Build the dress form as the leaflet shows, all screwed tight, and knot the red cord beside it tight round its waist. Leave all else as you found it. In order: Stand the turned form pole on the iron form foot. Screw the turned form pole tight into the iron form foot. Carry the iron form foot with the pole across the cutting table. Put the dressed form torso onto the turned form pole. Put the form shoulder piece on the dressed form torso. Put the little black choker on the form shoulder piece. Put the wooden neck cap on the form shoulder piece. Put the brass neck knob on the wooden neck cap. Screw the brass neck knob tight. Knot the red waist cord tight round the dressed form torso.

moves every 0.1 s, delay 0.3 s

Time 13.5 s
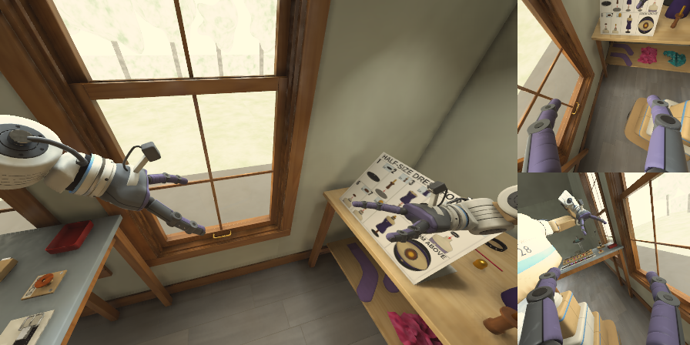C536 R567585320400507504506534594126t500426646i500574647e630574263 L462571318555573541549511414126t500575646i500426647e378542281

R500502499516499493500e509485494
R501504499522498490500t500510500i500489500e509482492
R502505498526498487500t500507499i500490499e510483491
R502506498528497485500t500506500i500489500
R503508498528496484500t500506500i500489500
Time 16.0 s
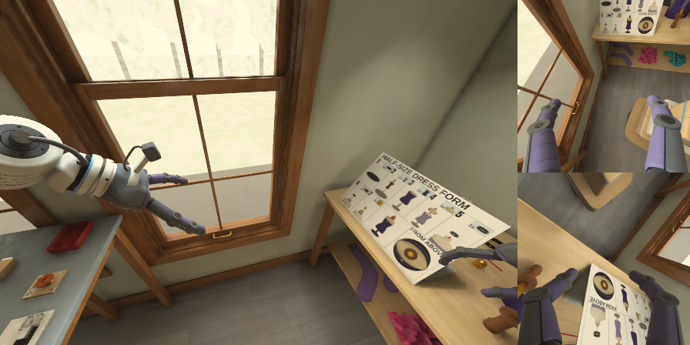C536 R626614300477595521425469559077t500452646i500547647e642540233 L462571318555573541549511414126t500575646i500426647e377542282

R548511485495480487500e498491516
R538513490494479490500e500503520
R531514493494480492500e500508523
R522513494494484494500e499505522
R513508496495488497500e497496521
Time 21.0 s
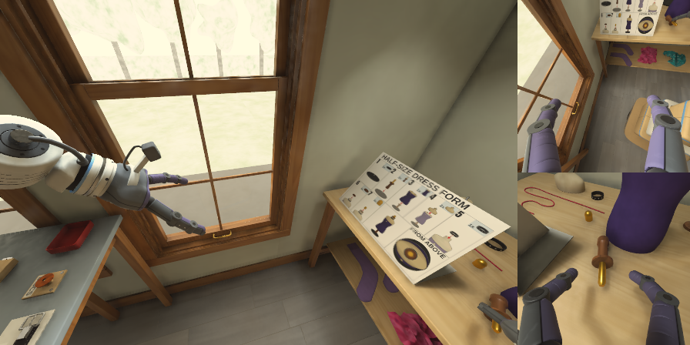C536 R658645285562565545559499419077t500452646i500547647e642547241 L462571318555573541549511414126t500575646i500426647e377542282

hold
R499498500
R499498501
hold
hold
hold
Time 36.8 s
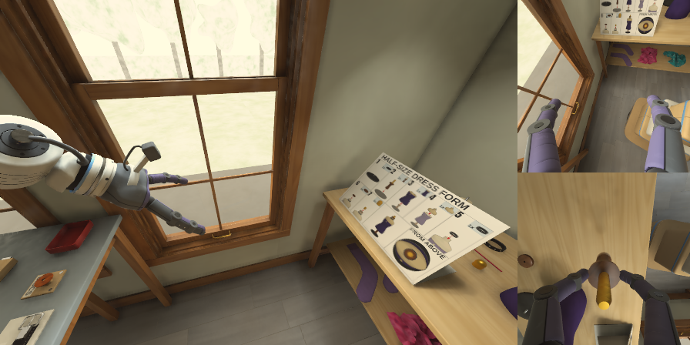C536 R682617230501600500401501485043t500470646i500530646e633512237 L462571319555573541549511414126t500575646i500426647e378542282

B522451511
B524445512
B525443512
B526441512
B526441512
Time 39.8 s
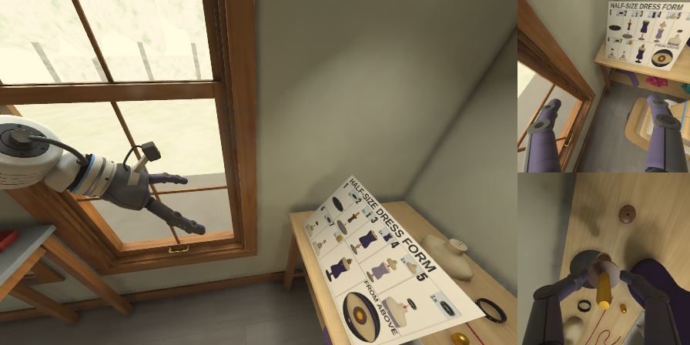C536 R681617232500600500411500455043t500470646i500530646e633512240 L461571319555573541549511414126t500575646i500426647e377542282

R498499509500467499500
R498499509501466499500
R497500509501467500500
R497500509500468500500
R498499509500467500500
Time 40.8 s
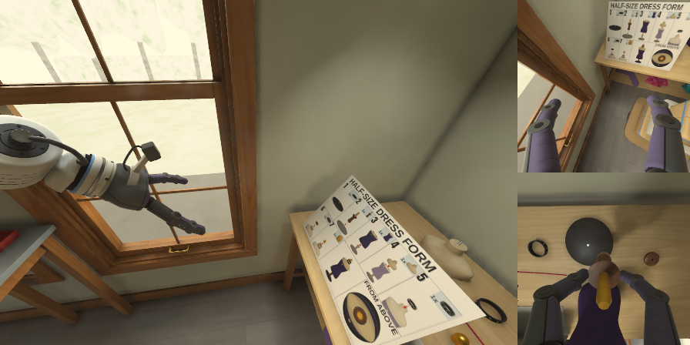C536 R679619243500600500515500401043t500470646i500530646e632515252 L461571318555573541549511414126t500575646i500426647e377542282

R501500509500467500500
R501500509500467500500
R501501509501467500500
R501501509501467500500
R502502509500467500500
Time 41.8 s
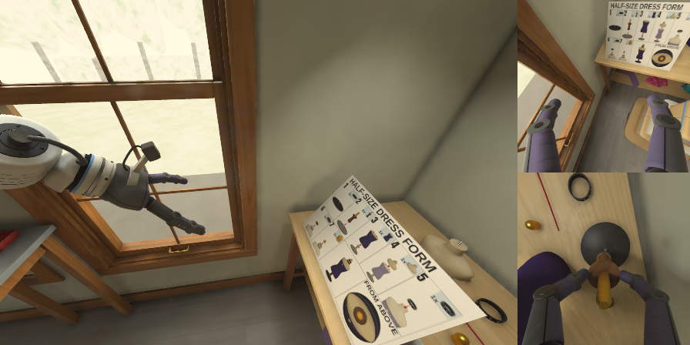C536 R681622254500600500599500485043t500470646i500530646e632525262 L461571318555573541549511414126t500575646i500426647e377542282

R500511500500492499500e502509501
R499507499500496500500e502504498
R499502500
hold
hold
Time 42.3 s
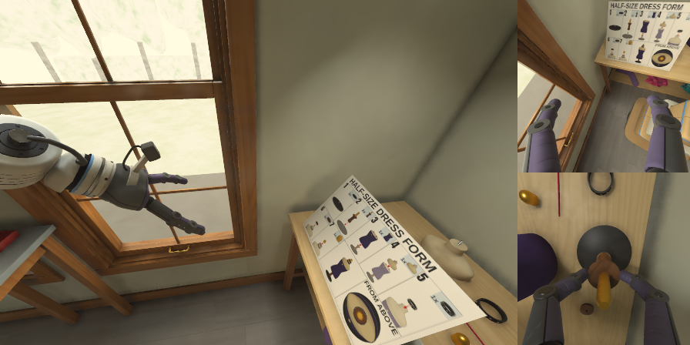C536 R682630256500600500599500514043t500470646i500530646e633529262 L461571318555573541549511414126t500575646i500426647e377542282

R499498498
R500499497
R500500496
R499502497
R499503498
R499503499
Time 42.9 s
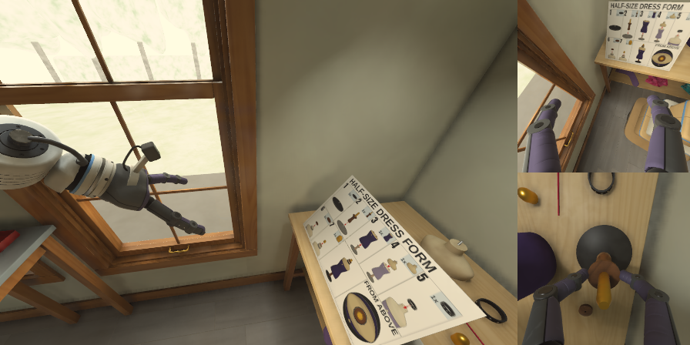C536 R682631256500600500599500515043t500470646i500530646e634530261 L461571318555573541549511414126t500575646i500426647e377542282

R499503499
R499504499
R499504499e501501498
R499503499e501500497
R499503499e501500497
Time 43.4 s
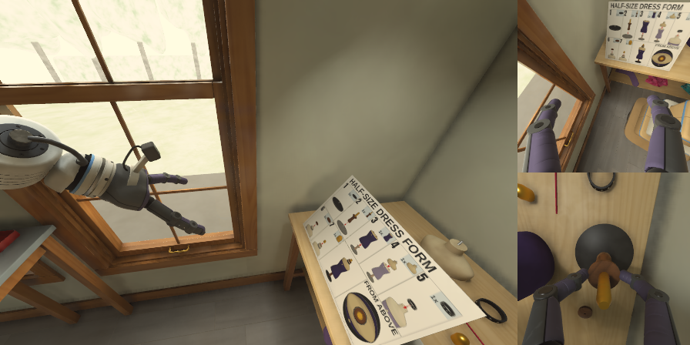C536 R682634256500600500599500515043t500470646i500530646e635532260 L461571318555573541549511414126t500575646i500426647e377542282

R499504499
R499503499
R499503499
R499498499
hold
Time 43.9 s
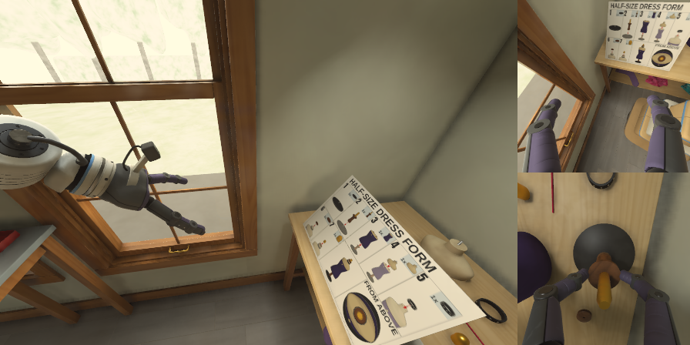C536 R682637256500600500599500515043t500471646i500530646e635533259 L461571318555573541549511414126t500575646i500426647e377542282

hold
hold
hold
hold
R498498499500503500500
R498498499500510500500
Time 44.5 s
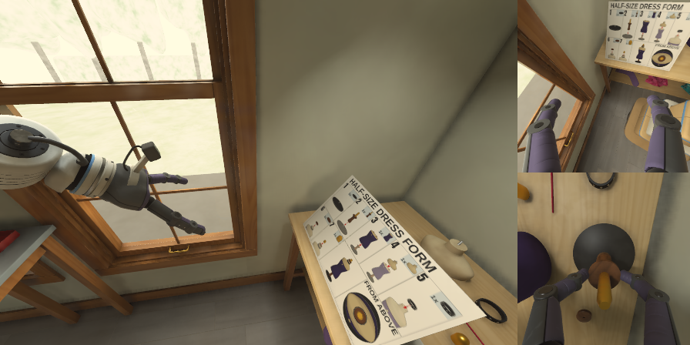C536 R682637256500600500599500515043t500471646i500530646e636533259 L461571318555573541549511414126t500575646i500426647e377542282

R499498499500527500500
R499498499500543499500
R498498499500551499500t500516496i500476493
R498498498500553500500
R498498498501553500500
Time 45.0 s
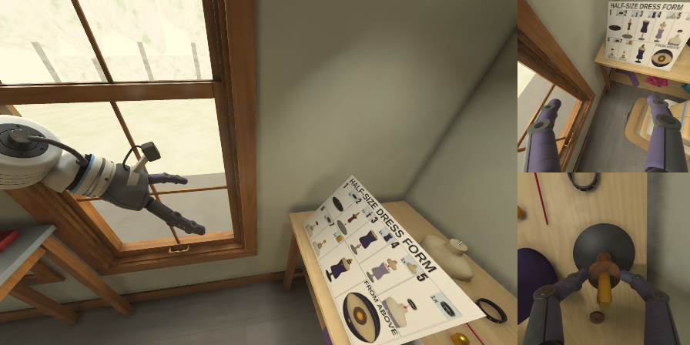C536 R682637256500600500599500486043t500471646i500530646e636532258 L461571318555573541549511414126t500575646i500426647e377542282

R498498498500552500500
R498498498500552500500
R497498499500553500500
R497498499500553500500
R497498499500553500500
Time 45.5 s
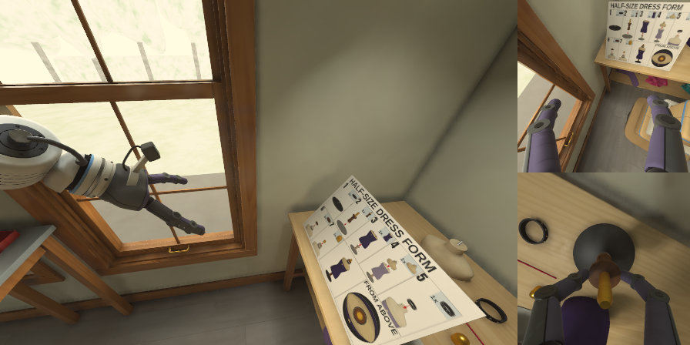C536 R682637256500600500542500409043t500471646i500531647e637528252 L461571318555573541549511414126t500575646i500426647e377542282

R497498499500553500500
R496498499500553500500
R496498500500553500500
R497498500501553500500
R497498500501552500500
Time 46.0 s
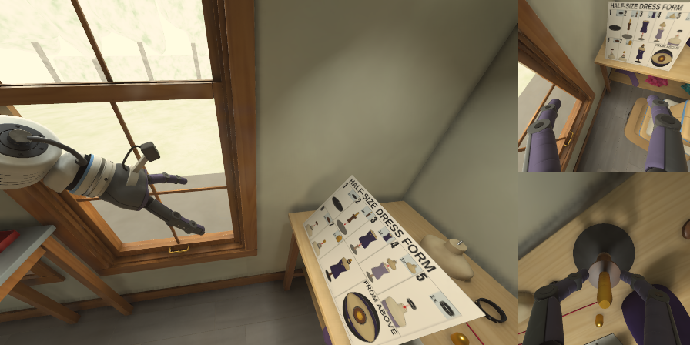C536 R682637256500600500447500416043t500471646i500530647e638527245 L461571318555573541549511414126t500575646i500426647e376543282

R497498501500553500500
R497498501500553500500
R498498501501553500500
R498498501501552500500
R498498501501553500500
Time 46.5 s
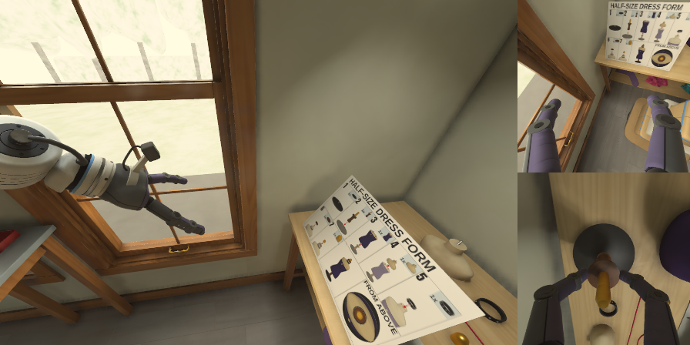C536 R682637255501600499400501500043t500470646i500529647e639529239 L461571319555573541549511414126t500575646i500426647e377543282

R499498501500553500500
R499498501500552500500
R499498500501552499500
R499498500501552499500
R499498500501553500500
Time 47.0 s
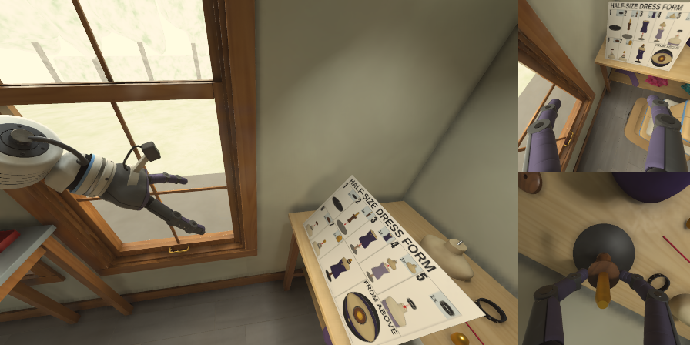C536 R682637256500600499447501584043t500469646i500529647e641532234 L461571319555573541549511414126t500575646i500426647e377543282

R499498500501548500500
R499498500500531500500
R499498499500510500500
hold
hold
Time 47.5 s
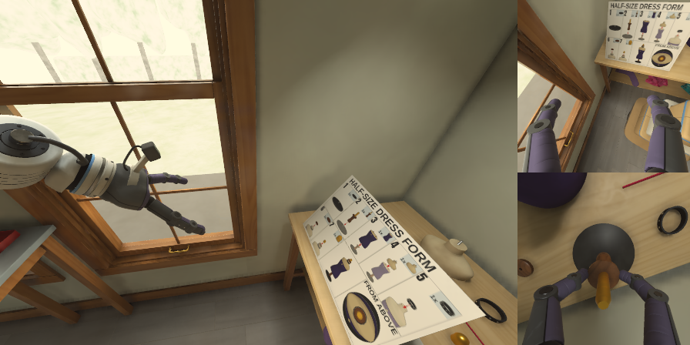C536 R682637256500600500536500593043t500470646i500529647e641535231 L461571319555573541549511414126t500575646i500426647e377542282

Rt500513496i500483495
R499498499500498500500t500505499i500494499
R499498499500496500500t500499500i500501500
R499498499500490499500t500497500i500503500
R499498499500474499500t500495500i500505500
R499498499500458500500t500494500i500506500e499493507
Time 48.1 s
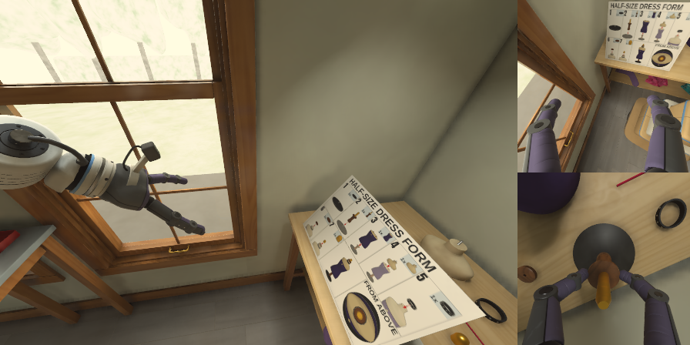C536 R682637256500600499538501592044t500470646i500530647e641536231 L461571318555573541549511414126t500575646i500426647e377542282

R499498499500452501500
R500498498500451500500t500498500i500502500
R500498499501451500500
R499498499500450500500t500501500
R499499499500451500500
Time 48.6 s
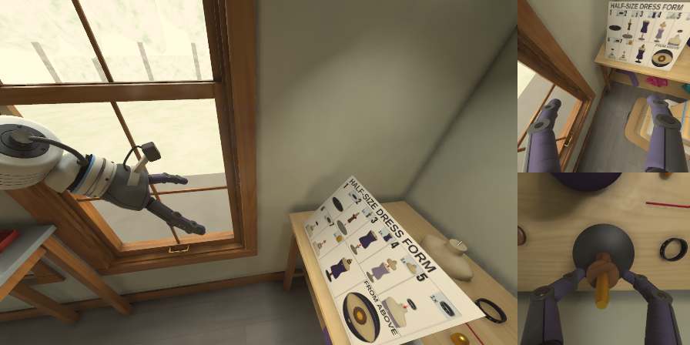C536 R682638256500600499482501598057t500463646i500536647e641534233 L461571319555573541549511414126t500575646i500426647e377543282

R499498499500451500500
R499498499500451500500
R499498499500450500500
R499498498500451500500
R499498499500451500500
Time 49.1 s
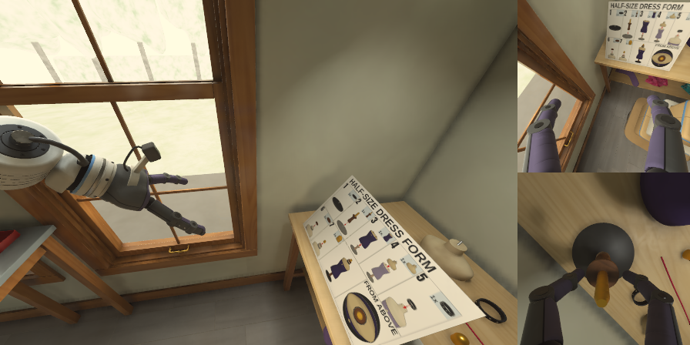C536 R682638256500600500410500544057t500463646i500536647e640531237 L461571318555573541549511414126t500575646i500426647e377543282

R499498499500450500500
R499498499501451500500
R499498499501452500500
R499498499500451500500
R499498499500450500500
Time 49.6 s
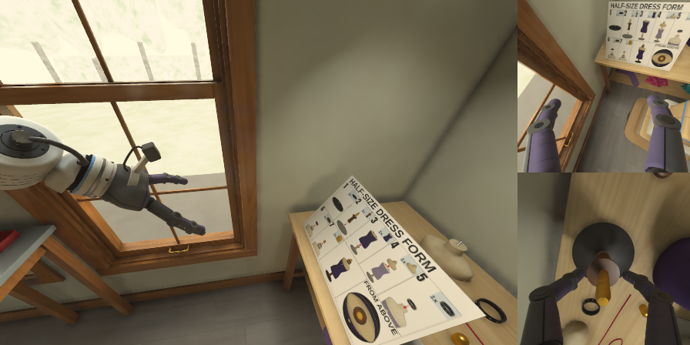C536 R682638256500600499413500451057t500463646i500536647e639528242 L461571318555573541549511414126t500575646i500426647e377543282

R499499499500450500500
R499499498500451500500
R499498499500451500500e497503515
R499498499500451500500
R499498499500454500500
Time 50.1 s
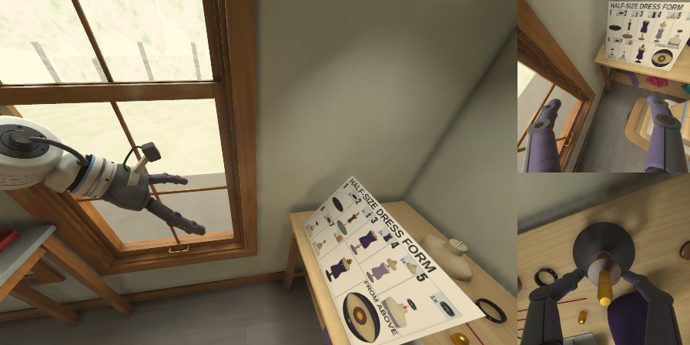C536 R682638256500600499488499401057t500463646i500536647e638528247 L461571318555573541549511414126t500575646i500426647e377543282

R499498499501472500500
R499498498501490500500
hold
hold
R500499499
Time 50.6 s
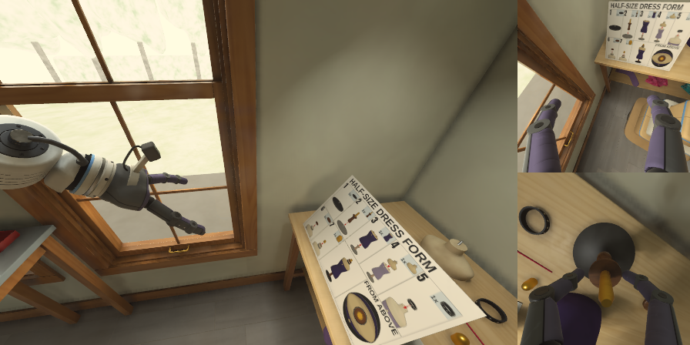C536 R682637256501600500564499423057t500463646i500536647e637529253 L461571318555573541549511414126t500575646i500426647e377542282

R501499498500500501500
R501499498
hold
hold
hold
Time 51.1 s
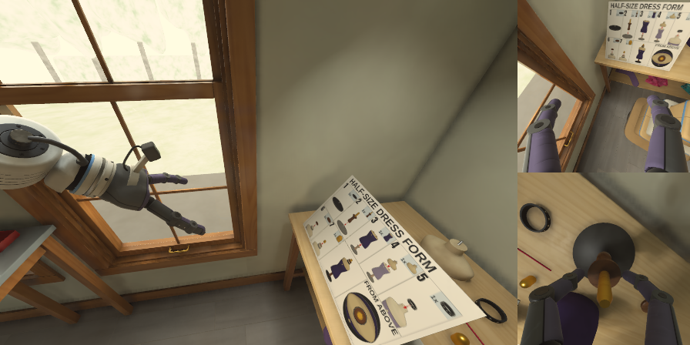C536 R683638255500600500565500424057t500463646i500536647e637529253 L461571318555573541549511414126t500575646i500426647e377542282

Rt500505500i500495500
R499498499500501500500
Rt500505500i500495500
R499498499500501500500t500505500i500495500
R499498499500504500500t500501500i500495500
R499498499500510499500i500499500
R499498499500527499500t500507498i500491498
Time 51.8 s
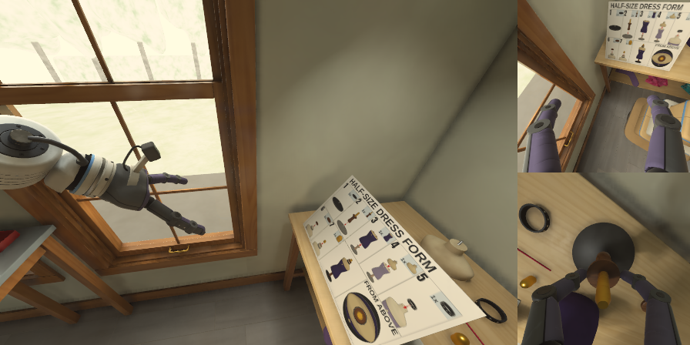C536 R683638255499600500564500423049t500467646i500532647e637530252 L461571318555573541549511414126t500575646i500426647e377542282

R499498499500543500500t500513496i500483495
R499499499500551500500t500518495i500476492
R499499499500553500500i500477493
R499498499500553500500i500477493
R499498499500552500500
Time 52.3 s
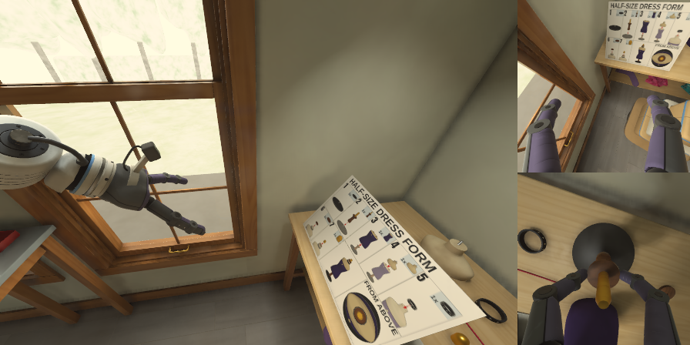C536 R683638255500600500530500405044t500469646i500530647e637528250 L461571318555573541549511414126t500575646i500426647e377542282

R499498499500552499500
R499498499500552499500
R499498499500553500500
R500498499500553500500
R500498499500553500500
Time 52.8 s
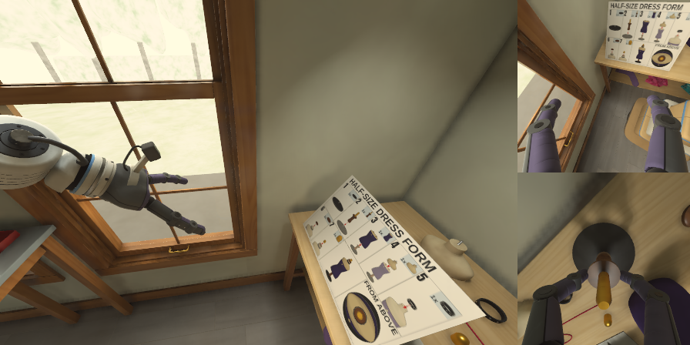C536 R683638255500600500436500423043t500470646i500530646e639528243 L461571318555573541549511414126t500575646i500426647e377542282

R499498499500552500500
R499498499500552500500
R500498499500552500500
R500498499500552500500
R500498499500551500500
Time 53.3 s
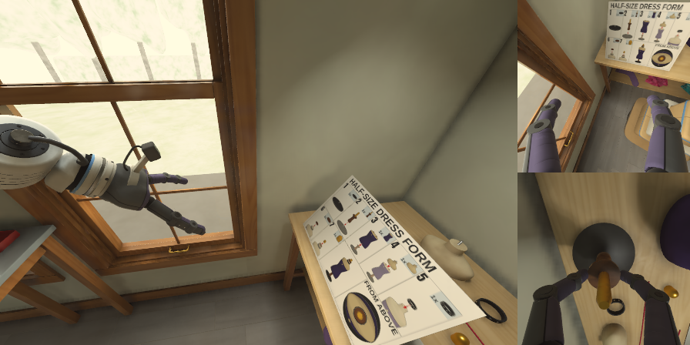C536 R683638255500600500401500514043t500470646i500530646e640530237 L461571318555573541549511414126t500575646i500426647e377542282

R500498499500551500500
R500498499499553500500
R500497499499553500500
R500497499500551499500
R500498499500553499500
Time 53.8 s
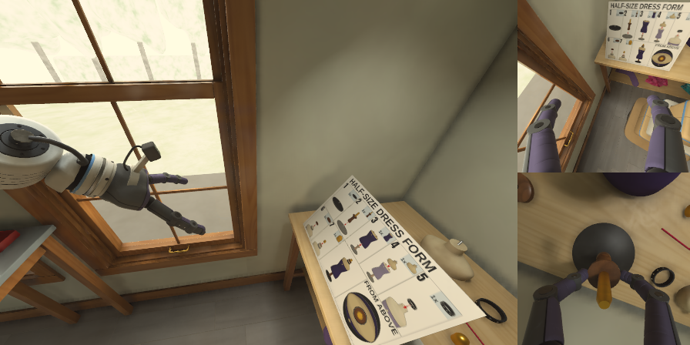C536 R683638255500600500457499590043t500470646i500530646e641534233 L461571318555573541549511414126t500575646i500426647e377542282

R500498499500548500500
R500497499500531500500
hold
hold
hold
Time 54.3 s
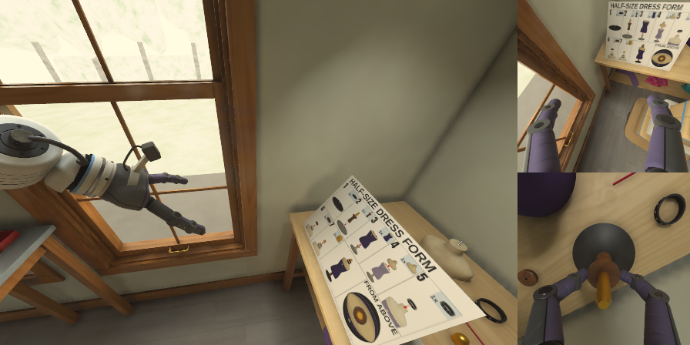C536 R683638256499600500551500586043t500470646i500530646e642537231 L461571318555573541549511414126t500575646i500426647e377542282

Rt500508498i500488497
R500498498500498499500t500501500i500499500
R500498498500495499500t500498500i500502500
R500498498500490500500t500496500i500504500
R499498499500473500500t500495500i500506500
R499498499500457500500t500495500
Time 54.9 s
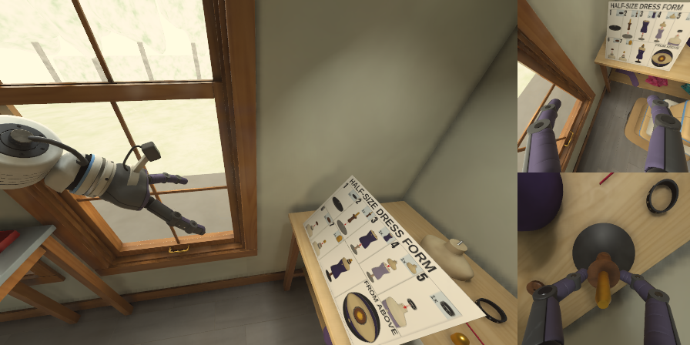C536 R683638256500600500558500581044t500469646i500530646e642537231 L461571318555573541549511414126t500575646i500426647e377542282

R499498499500449500500t500497500
R498498499500448500500t500499500
R498498499501447500500e499492508
R499498498501447500500
R499498499500448500500
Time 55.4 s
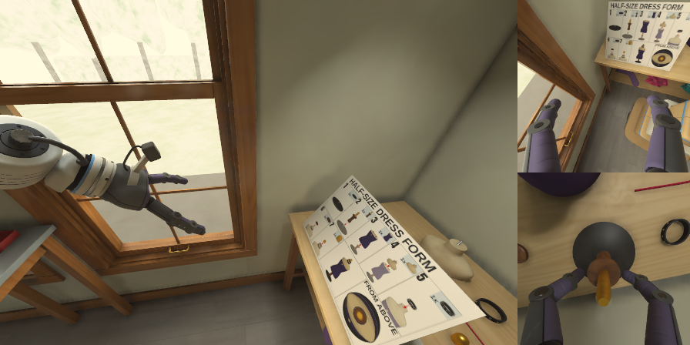C536 R683638255500600500504500600057t500463646i500536646e641536232 L461571318555573541549511414126t500575646i500426647e377542282

R499499499500449500500
R499499499500448500500
R499498499500448500500
R499498499501449500500
R499498499501448500500
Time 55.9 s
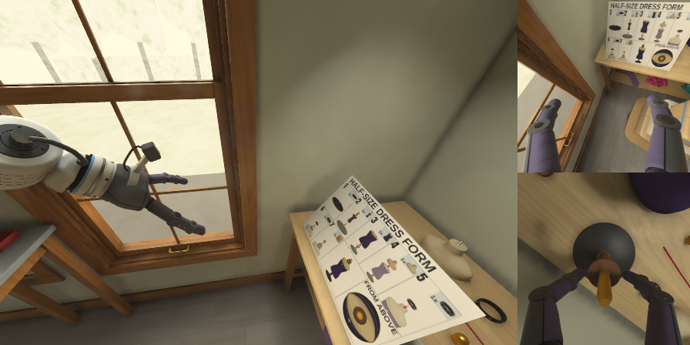C536 R683638255500600500418500558057t500463646i500537646e641532236 L461571318555573541549511414126t500575646i500426647e377542282

R499498499500447500500
R499498499500449500500
R499498499501448500500
R499498499501449500500
R499498498500449500500
